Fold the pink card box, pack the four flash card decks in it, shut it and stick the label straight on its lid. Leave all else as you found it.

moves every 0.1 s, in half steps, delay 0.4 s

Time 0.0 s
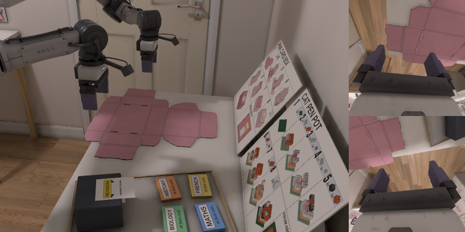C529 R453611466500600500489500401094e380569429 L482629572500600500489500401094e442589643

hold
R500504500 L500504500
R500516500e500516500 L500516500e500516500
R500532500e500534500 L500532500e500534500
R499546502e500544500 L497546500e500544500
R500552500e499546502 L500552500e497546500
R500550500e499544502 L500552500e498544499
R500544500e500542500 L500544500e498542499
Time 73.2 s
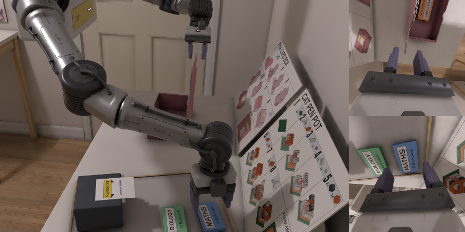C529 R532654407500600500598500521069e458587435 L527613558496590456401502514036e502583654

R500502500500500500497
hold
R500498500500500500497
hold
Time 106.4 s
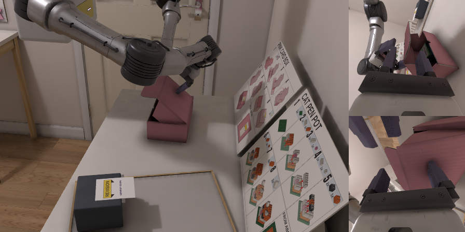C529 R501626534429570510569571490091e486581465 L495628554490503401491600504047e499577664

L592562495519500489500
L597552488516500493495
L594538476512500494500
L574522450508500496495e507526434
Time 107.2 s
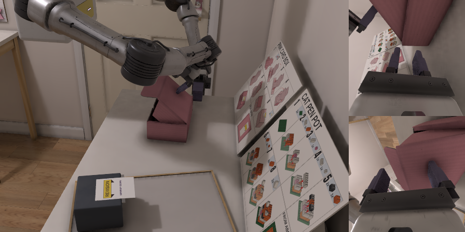C529 R502626534429570510569572490091e486581465 L534650548489526404503597525027e509576637

hold
L500500500500500500497
hold
hold
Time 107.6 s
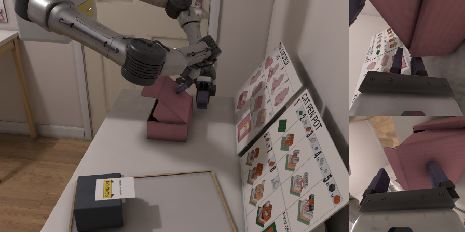C529 R501626534429570510569572490091e486581465 L533650535489526404503597526017e509579628

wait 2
R494506501499500486500 L492500501
R489510501497498469500 L485500503
R487514500496498463500 L482500503500502500500
R489514501495500465500 L483500502
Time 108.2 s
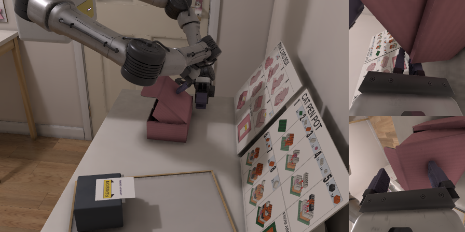C529 R501626534429570510569572490091e486581465 L533650535489526404503597526014e509579628

R489512501496500466500 L489500501500502500500
R489512501496498466494
R492512501495500468500
R496512502495500471488
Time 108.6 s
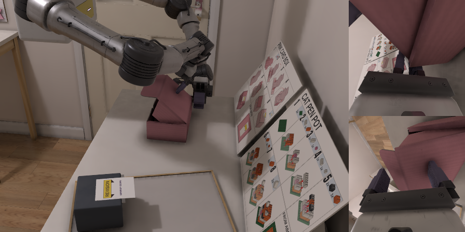C529 R500628534446584507583555489091e485579460 L530650535489526404503597526014e509579630

R500512500497500475500e498490490
R501512498498500477493
R504510498496500476500
R506510499498500477493
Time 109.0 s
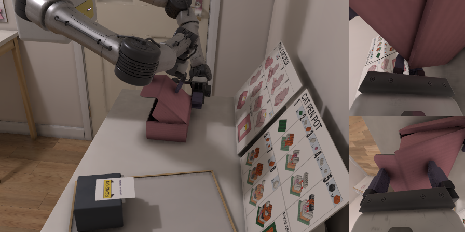C529 R498631535469595504594532488082e483577457 L529650535488526404503597526014e509579630

R508510499498500477500
R510510498496500479492 L500500500
R510508498496500479500
R511506499498500480494
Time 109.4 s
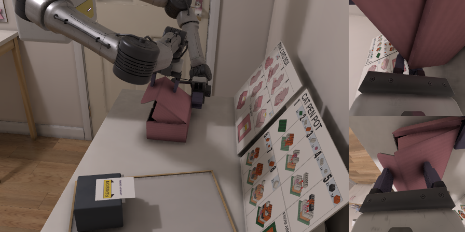C529 R498633534484599502598516488073e483576456 L529650535488526404503597526014e509579630

R511506499497502482500
R511508499497502482500
R511506499498500483500
R511504499499500486500
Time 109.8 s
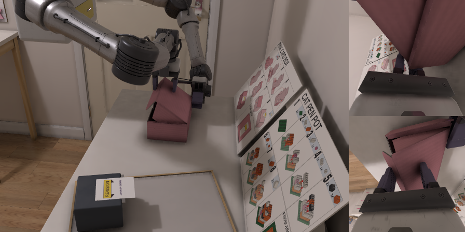C529 R499634534501600500599499488055e482576455 L529650535488526404503597526014e509579630

hold
R506502499499500494500
R506502499
R506502499498502499497
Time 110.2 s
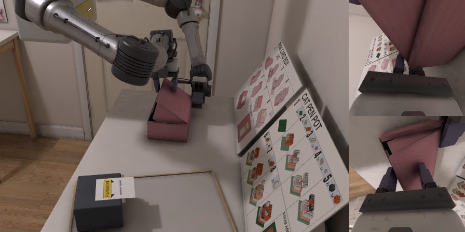C529 R501635534513599499598487488053e482577455 L529650535488526404503597526014e509579630

R506504499500502500500
hold
R503502500
hold
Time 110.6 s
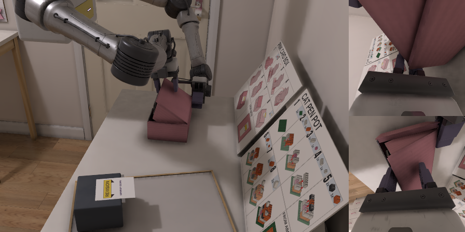C529 R502635534516599498598484488053e482577455 L529650535488526404503597526014e509579630

hold
hold
hold
R498518499496500479500
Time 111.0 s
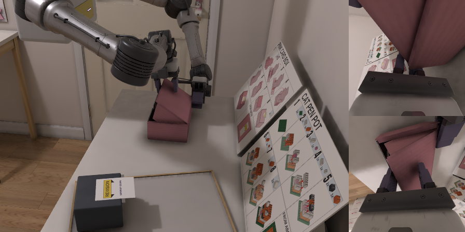C529 R502635534515599499598484488051e482577455 L529650535488526404503597526014e509579630

R492532501495498462503
R487532503495498465500
R487526503498500477515
R485522503500500503500
R480516502503500528509
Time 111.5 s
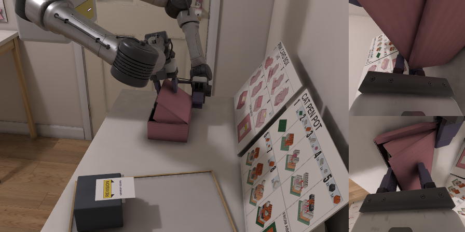C529 R502638534525597497596475489051e482578455 L529650535488526404504597526014e509579630

R480516502504500537500
R483518502504500534500e502496501
R484520500503500528500
R489518501503500525500
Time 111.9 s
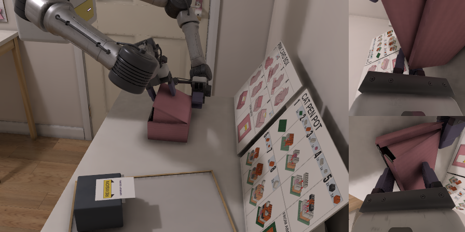C529 R498642535530595497595470489073e481583456 L529650535488526404503597526014e509579630

R492516501503500525500
R494514501502500523500
R497514500
R497514500
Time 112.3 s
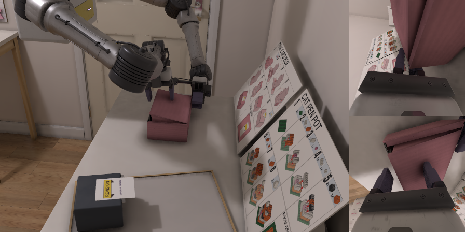C529 R496645535510599499599490489072e481582456 L529650535488526404503597526014e509579630

R497510500
R496502499 L503498503
R497464495499504504500 L519490508502502494500
R498426483497508500497 L536476516504504485495
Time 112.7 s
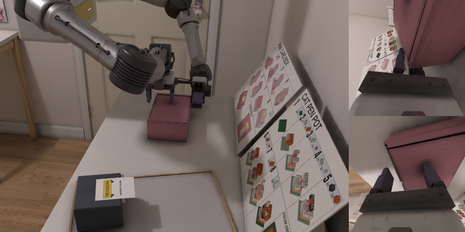C529 R495647535502600500599498489072e481583456 L529650535488526404503597526014e509579630

R507424449491520492500 L526450521506508474500
R510450415486534486492 L503434525511514465493
R505472396483544483500e458466435 L485436521513518459500
R504482390481546482495 L483444512511518458500
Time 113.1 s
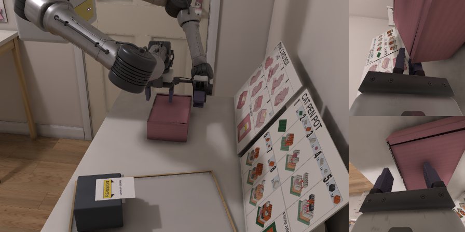C529 R495642534501600499599499487072e481582456 L531649537488527405507596527014e509578630

R507484390479546481500 L481458495511518458500
R507484390479546481496 L478470482513518459495
R504484387479546481500 L474482471513518459500
R503484389479544481495 L475492461511518458500
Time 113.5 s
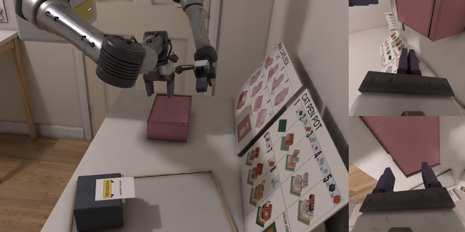C529 R496632513511598485590483459059e472572441 L532635541487539409539587532004e512560637

R504484390481544479500e446480459 L472498455511518458500
R504484390481546479496e448478463 L472500452513516459500e504486457
R504484390481548482500 L472502452513516459500
R503486392479548485496 L472504452513518459500
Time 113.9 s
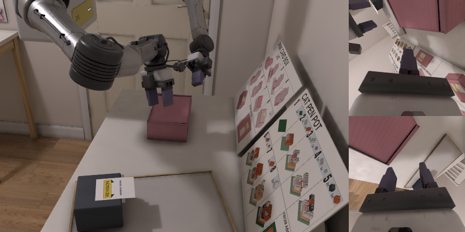C529 R497628489517592466567464435050e460568430 L526630536490551415568566532000e512553634

R501490398477552487500 L474504453511518458500
R498492403476554491497 L473502450511516458500e502514466
R497496415477554497500e493502497 L472502452513516459500e500530472
R496498425479556501497e506500502 L474502456512516463500e497532472
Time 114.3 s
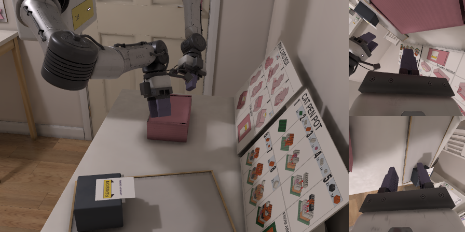C529 R498625465514584447535446424042e449565423 L520631525497561421589538526000e513551625

R496502435481556505500e519492508 L486500473506510477500
R495504442481556508500e527484511 L496500489500504490500
R496504451482556509500e537476517 L500500500
R494506457482556509496e540474520 L502500501500500500500
